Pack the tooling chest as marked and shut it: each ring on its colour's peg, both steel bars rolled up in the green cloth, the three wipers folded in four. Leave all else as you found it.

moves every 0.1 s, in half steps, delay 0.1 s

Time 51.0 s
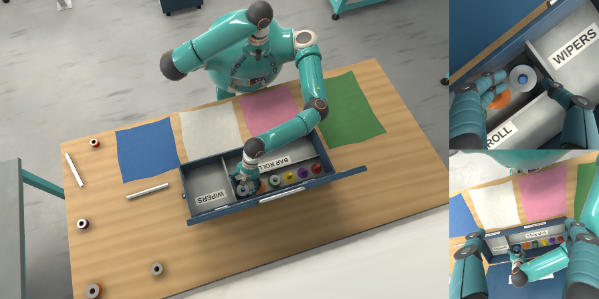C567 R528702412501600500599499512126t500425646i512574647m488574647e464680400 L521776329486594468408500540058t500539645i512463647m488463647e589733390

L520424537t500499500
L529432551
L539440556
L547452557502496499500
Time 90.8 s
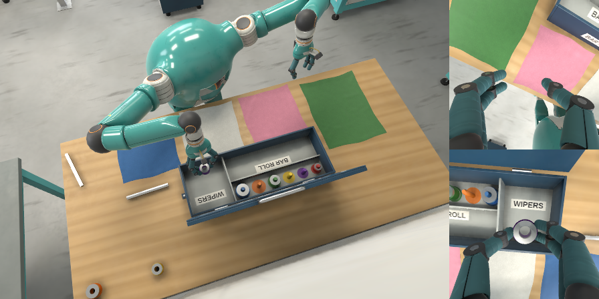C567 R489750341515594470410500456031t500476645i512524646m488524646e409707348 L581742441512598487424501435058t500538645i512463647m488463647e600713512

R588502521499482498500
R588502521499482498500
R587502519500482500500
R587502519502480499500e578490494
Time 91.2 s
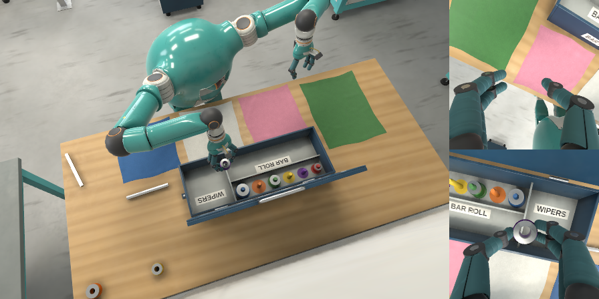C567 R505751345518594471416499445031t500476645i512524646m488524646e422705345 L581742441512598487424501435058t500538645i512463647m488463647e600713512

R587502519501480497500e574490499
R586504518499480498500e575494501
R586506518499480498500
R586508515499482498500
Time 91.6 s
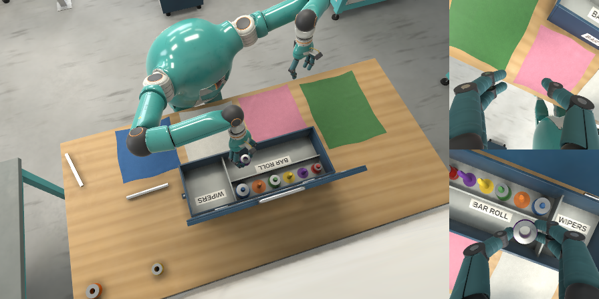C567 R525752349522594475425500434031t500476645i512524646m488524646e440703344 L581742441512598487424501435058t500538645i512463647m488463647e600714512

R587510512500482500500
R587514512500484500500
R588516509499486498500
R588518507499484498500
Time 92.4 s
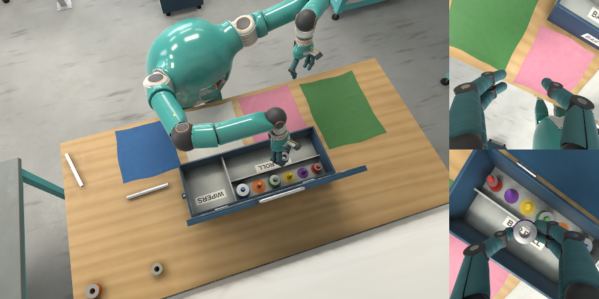C567 R565759354528594481445500416031t500476645i512524646m488524646e477710353 L581742441512598487424501435058t500538645i512463647m488463647e600713512

R549512501499492498500
R526504500
R507500500502498499500
hold
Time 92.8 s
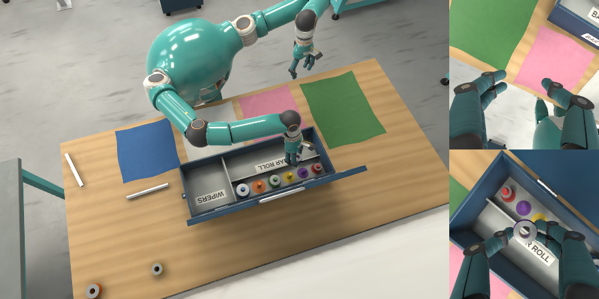C567 R574762354529594483450500414031t500476645i512524646m488524646e483712356 L581742441512598487424501435058t500538645i512463647m488463647e600713512

R499500498499500498500
R500500500
hold
R500500500
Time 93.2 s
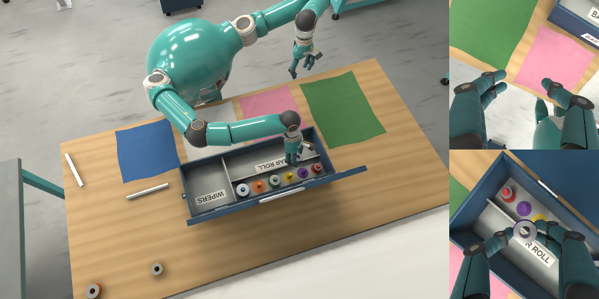C567 R574762354530594483450500413031t500476645i512524646m488524646e482713355 L581742441512598487424501435058t500538645i512463647m488463647e600713512

R507504496
R518512491
R529520486
R536526481
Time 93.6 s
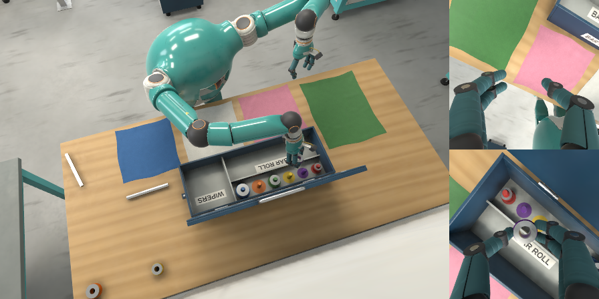C567 R576763353530594483450500413031t500476645i512524646m488524646e484714356 L581742441512598487424501435058t500538645i512463647m488463647e600713512

R539528479
R537530480
R526528488
R514522493
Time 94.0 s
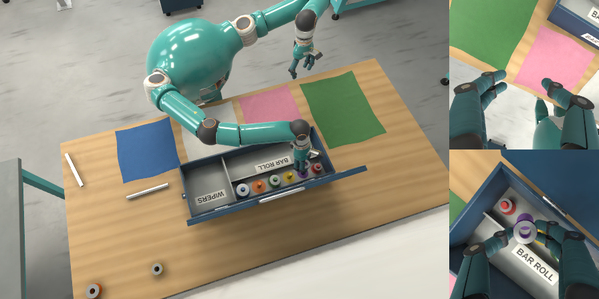C567 R584769349530594483450500413031t500476645i512524646m488524646e492719361 L581742441512598487424501435058t500538645i512463647m488463647e600713512

R505512497
R502506499
R500508500
R500516500
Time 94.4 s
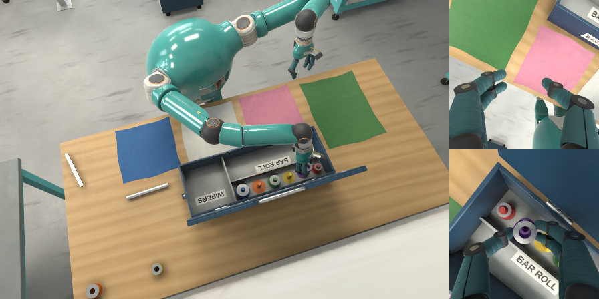C567 R586773348530594483450500413031t500476645i512524646m488524646e493722362 L581742441512598487424501435058t500538645i512463647m488463647e600713512

R498520501
R498520501
R500520500
R501520502
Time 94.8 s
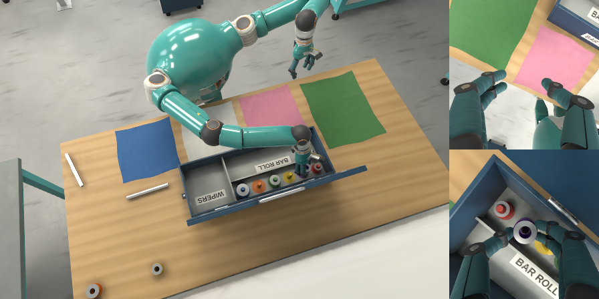C567 R585777348530594483450500414031t500476645i512524646m488524646e493723361 L581742441512598487424501435058t500538645i512463647m488463647e600713512

R501520502
R501520502
R501520502
R501518502
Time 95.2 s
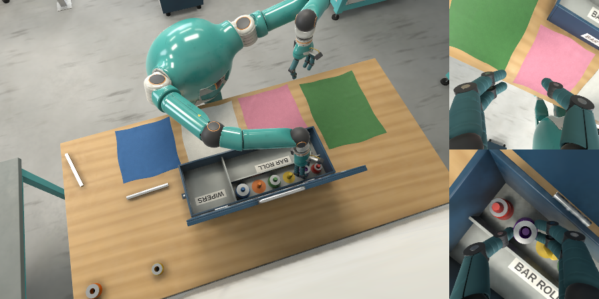C567 R586782348530594483450500414031t500476645i512525646m488524646e493726361 L581742441512598487424501435058t500538645i512463647m488463647e600713512

R501512502
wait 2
Rt500509497i500492498m500492498
Rt500503499i500497499m500497499
Rt500499500i500501500m500501500
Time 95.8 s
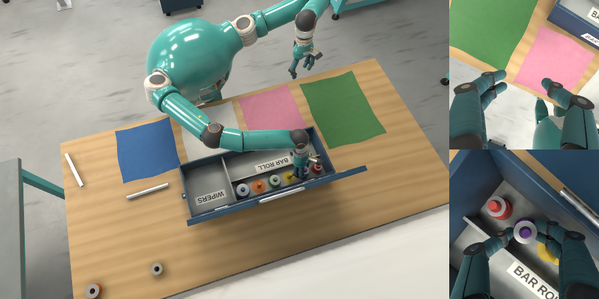C567 R586784348530594483450500414032t500476645i512525646m488525646e493727360 L581742441512598487424501435058t500538645i512463647m488463647e600713512

Rt500498500i500502500m500502500
Rt500497500i500503500m500503500
Rt500496500i500503500m500503500
Rt500497500i500502500
Ri500501500
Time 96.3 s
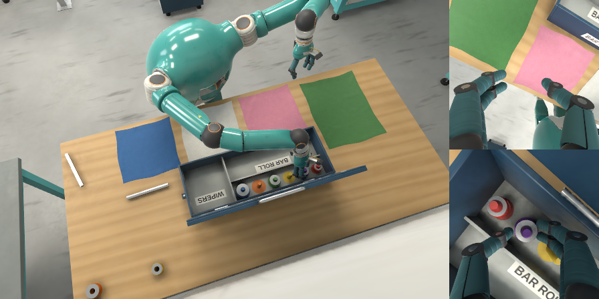C567 R586784348530594483450500413038t500473645i512528647m488528646e493727361 L581742441512598487424501435058t500538645i512463647m488463647e600713512

Rt500499500
Rt500499500
hold
Rt500499500
hold
R500498500
R500488500t500499500
R500472500
R500456500
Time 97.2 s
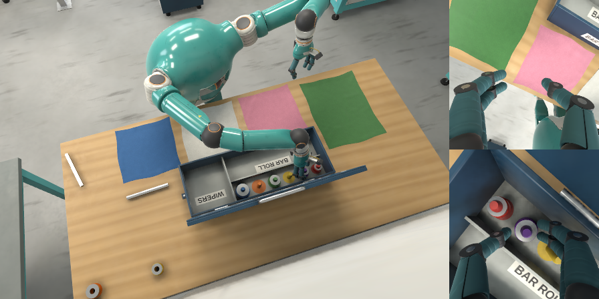C567 R586782348530594483450500413042t500470645i512529647m488529646e493725361 L581742441512598487424501435058t500538645i512463647m488463647e600713512

R496446501
R491440504
R484442508
R476446511
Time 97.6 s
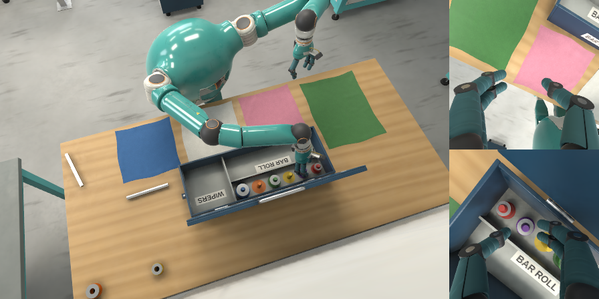C567 R584770349530594483450500413043t500469645i512529647m488529646e491719361 L581742441512598487424501435058t500538645i512463647m488463647e600713512

R470452513501500502500
R475460509
R481470508
R492484505
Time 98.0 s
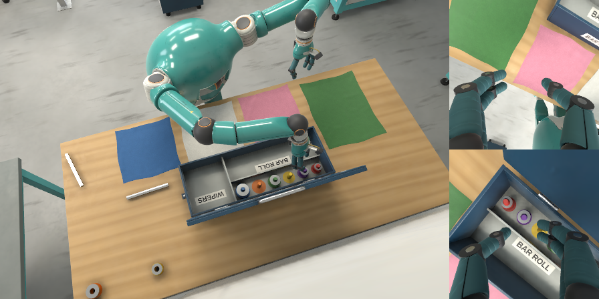C567 R579760351530594483450500413043t500469645i512529647m488529646e487714358 L581742441512598487424501435058t500538645i512463647m488463647e600713512

hold
hold
hold
hold
R481498500500504500500t500491500i500509500m500509500
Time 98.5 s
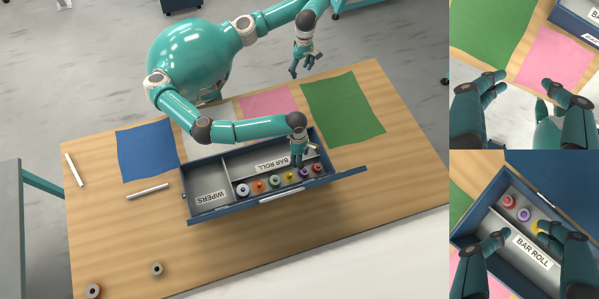C567 R578759352530594483450500413043t500469645i512529647m488529646e487713358 L581742441512598487424501435058t500538645i512463647m488463647e600713512

R460494500500506500500i500510500m500510500
R435488500500510500500t500492500
R419484501500514500500e430472467
R415482501500516500500e425472470
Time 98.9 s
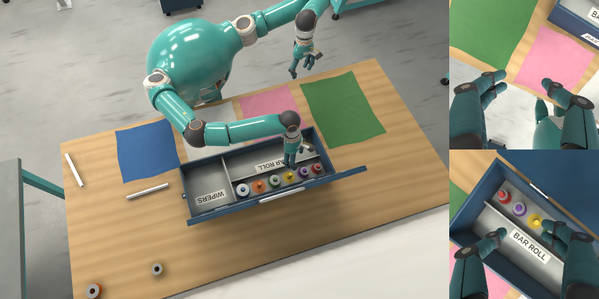C567 R570758352529594482446500416058t500462645i512537647m488537646e479711354 L581742441512598487424501435058t500538645i512463647m488463647e600713512

R413482502501516502500e426476475
R412484501501516502500e426478479
R412484501501516502500
R412486498501514502500
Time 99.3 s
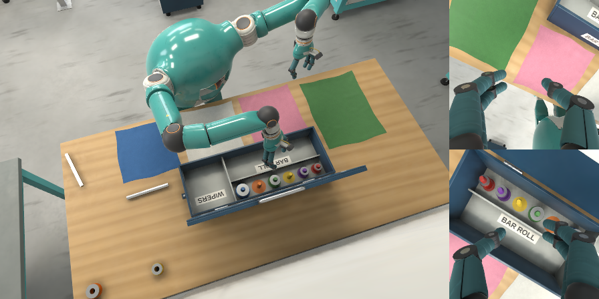C567 R551754352527594478437500423061t500460645i512539647m488539646e463705348 L581742441512598487424501435058t500538645i512463647m488463647e600713512

R413486495501514502500
R411488492501516502500
R412490491501516502500
R413492488501516502500
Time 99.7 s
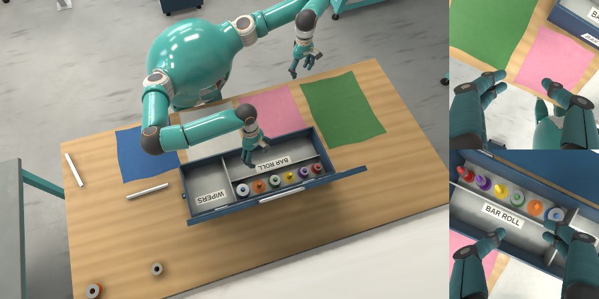C567 R529751350524594475427500431061t500460645i512539647m488539646e442703344 L581742441512598487424501435058t500538645i512463647m488463647e600714512

R414494485500516500500
R413496481500516500500
R414498478501514502500e417504509
R415500477501514502500
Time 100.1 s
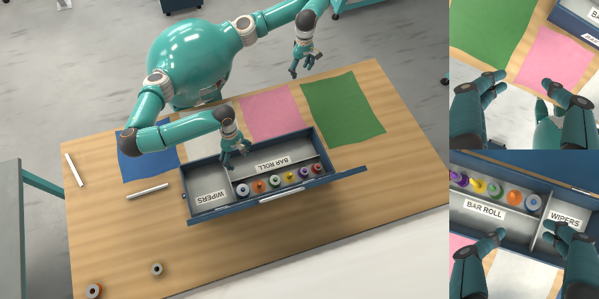C567 R513750347522594472421500439061t500460645i512539647m488539646e428705344 L581742441512598487424501435058t500538645i512463647m488463647e600714512

R415500477501516502500
R416502474501516502500
R415502472501516502500
R418502473500514500500
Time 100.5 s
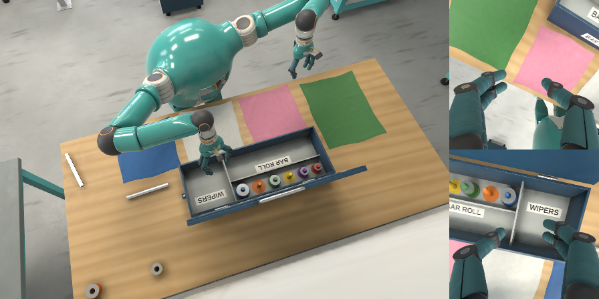C567 R492750340517594471413500450061t500460645i512539647m488539646e406709348 L581742441512598487424501435058t500538645i512463647m488463647e600714512

R418502473500514500500
R415502472501516502500
R416502474501516502500
R416502474498514501500
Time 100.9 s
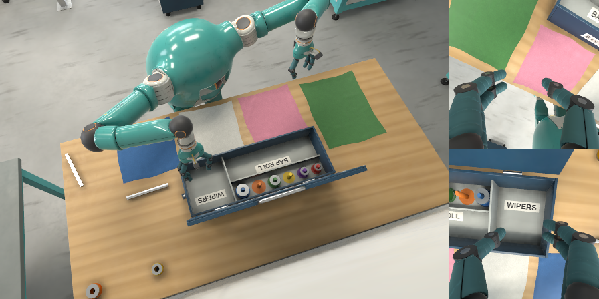C567 R473751334514594469408501460061t500460645i512539647m488539646e391714355 L581742441512598487424501435058t500538645i512463647m488463647e600714512

R416502474498514501500
R415502472500516500500
R416502471501516502500e450528540
R417502468501516502500
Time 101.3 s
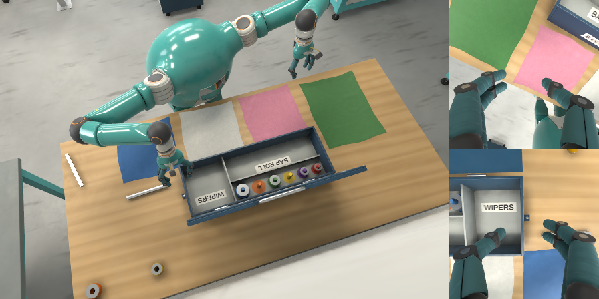C567 R455751328511594467404501471061t500460645i512539647m488539646e378719365 L581742441512598487424501435058t500538645i512463647m488463647e600714512

R419504465500516500500
R424508457498518501500
R432510447498518501500
R445514435500514500500
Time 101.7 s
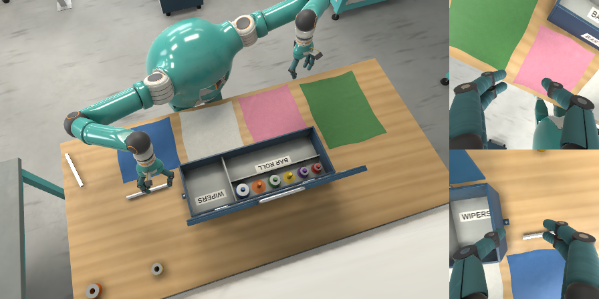C567 R438752319506594466402500483061t500460645i512539647m488539646e372723372 L581742441512598487424501435058t500538645i512463647m488463647e600713512

R458516425500510500500e506504491
R477518417498508501500e518496476
R492520415498506501500
R503522414
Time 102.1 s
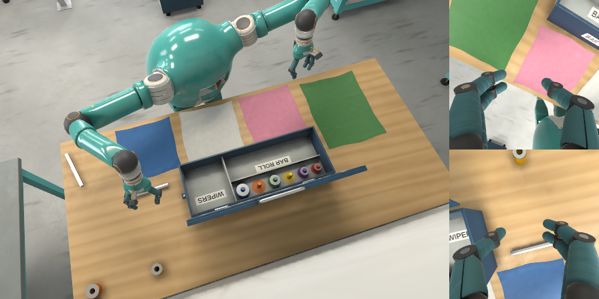C567 R430756302504594466400501490061t500460645i512539647m488539646e375722368 L581742441512598487424501435058t500538645i512463647m488463647e600713512

R511522414498504501500
R516520415
R518522414498502501500
R518522414497504499500
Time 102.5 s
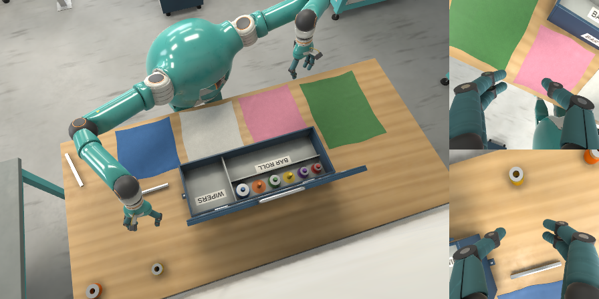C567 R433760284503594467400500492061t500460645i512539647m488539646e385718358 L581742441512598487424501435058t500538645i512463647m488463647e600713512

R519522413497504499500
R519520413498504501500
R517520417
R515516432497502499500
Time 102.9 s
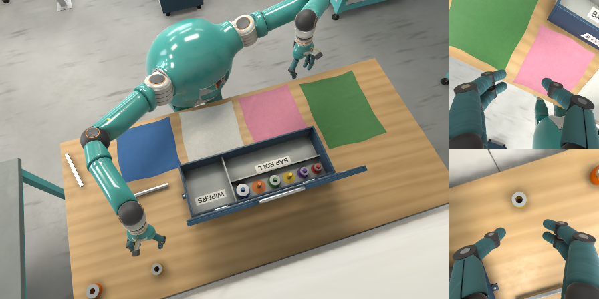C567 R436765265501594467400500495061t500460645i512539647m488539646e400717348 L581742441512598487424501435058t500538645i512463647m488463647e600713512

R513512451497502499500
R508506473
hold
hold
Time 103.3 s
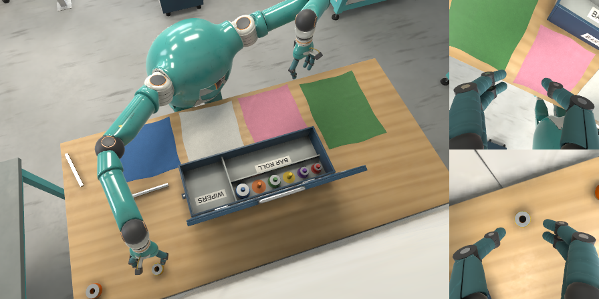C567 R438767257501594466400500496061t500460645i512539647m488539646e407718345 L581742441512598487424501435058t500538645i512463647m488463647e600713512

hold
R502512496
R503528491e511500495
R505544485
